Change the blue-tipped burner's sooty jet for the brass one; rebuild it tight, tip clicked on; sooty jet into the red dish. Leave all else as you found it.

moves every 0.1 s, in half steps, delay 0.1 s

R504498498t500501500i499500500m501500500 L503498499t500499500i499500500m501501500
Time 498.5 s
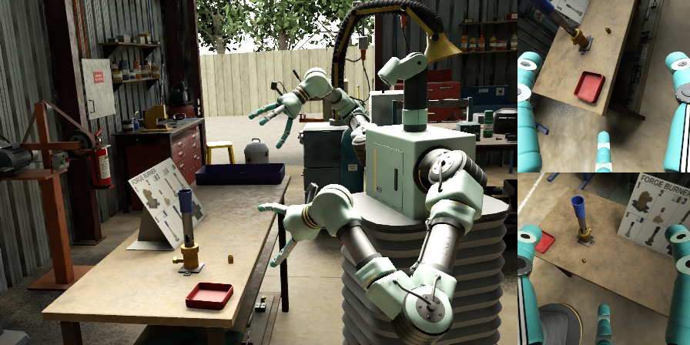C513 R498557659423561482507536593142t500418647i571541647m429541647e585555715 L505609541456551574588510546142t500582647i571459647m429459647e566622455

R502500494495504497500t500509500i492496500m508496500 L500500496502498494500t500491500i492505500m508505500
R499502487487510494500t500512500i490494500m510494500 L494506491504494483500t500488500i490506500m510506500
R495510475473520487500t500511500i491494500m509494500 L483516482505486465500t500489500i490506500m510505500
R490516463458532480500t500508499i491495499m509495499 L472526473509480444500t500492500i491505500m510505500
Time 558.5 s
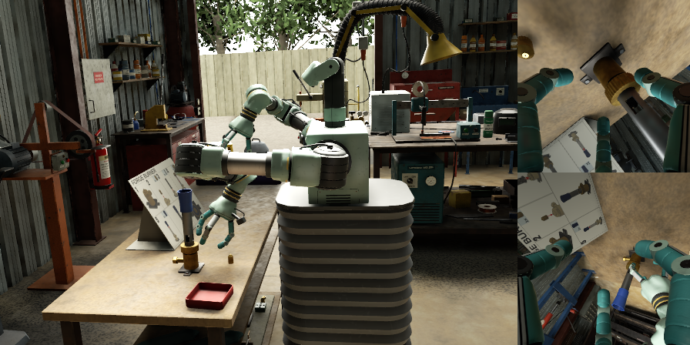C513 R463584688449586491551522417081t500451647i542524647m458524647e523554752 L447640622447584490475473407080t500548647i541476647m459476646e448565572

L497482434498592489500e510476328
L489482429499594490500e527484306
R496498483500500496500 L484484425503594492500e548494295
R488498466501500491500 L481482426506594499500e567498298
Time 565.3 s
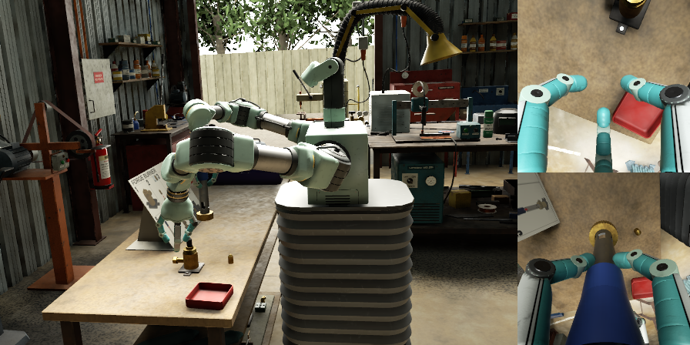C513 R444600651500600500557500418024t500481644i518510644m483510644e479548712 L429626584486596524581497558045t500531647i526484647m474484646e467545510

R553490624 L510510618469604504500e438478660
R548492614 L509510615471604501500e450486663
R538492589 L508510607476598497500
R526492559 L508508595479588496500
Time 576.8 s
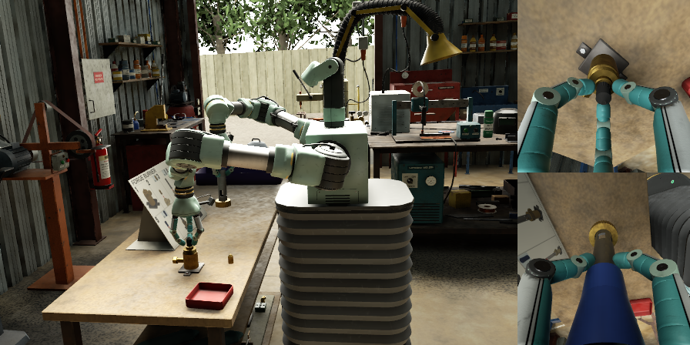C513 R456599682500600500557500418024t500481644i517510644m483510644e499549737 L431640619500600500586500450024t500520647i518490647m483490646e449554557

hold
L503498499500498500500t500498500i498501500
L501498498500496500500t500495500i495502500m503502501
L502498497500494500500t500495500
L502496497502492501500t500495500i495503500m504503500
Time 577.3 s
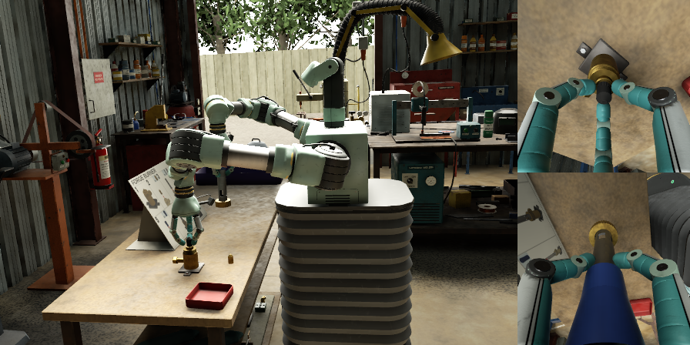C513 R456599682500600500557500418024t500481644i517510644m483510644e499549737 L431640620500600500587500450021t500518647i516491647m484490646e449554557

L504496498502486501500t500500499i498502500m505503500
L502496497500474500500i500501499m505503499
L502498497500438500500m505503500
L502498497500402500500t500494498i493504496m504503497
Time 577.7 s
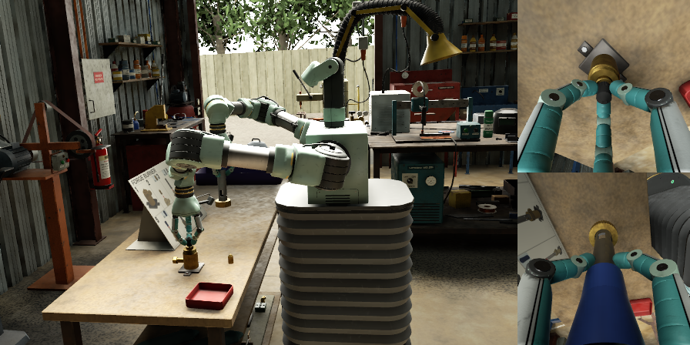C513 R456599682500600500557500418024t500481644i517510644m483510644e499549737 L431639620500600500591500458015t500517647i514492647m488493647e449554557

L504498498500376500500t500488496i485508493m511507493
L504498498500368500500t500484493i480511489m517511488
L504496498500366500500t500483492i480512488m519513487
L504496498500366500500
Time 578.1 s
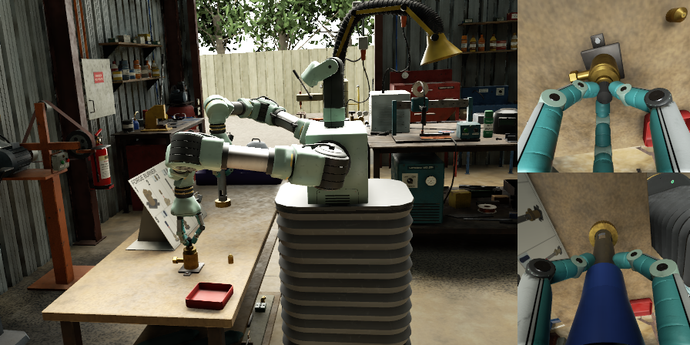C513 R456599682500600500557500418024t500481644i517510644m483510644e499549737 L431640619500600500597500523011t500515646i511493646m490493646e449555556

L503496499500366500500m518513487
L503498499502366501500
L501498498499368502500
L501496498499368502500
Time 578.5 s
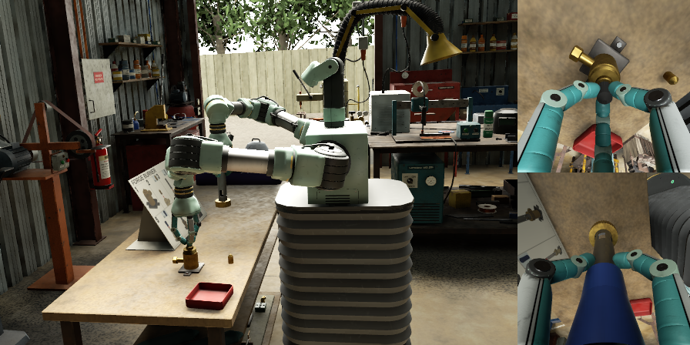C513 R456599682500600500557500418024t500481644i517510644m483510644e499549737 L431640619501600500549500587011t500515646i511493646m490493646e448558555

L500498500500366500500e496530500
L500498500500366500500
L498498499500366500500
L499498497499366502500
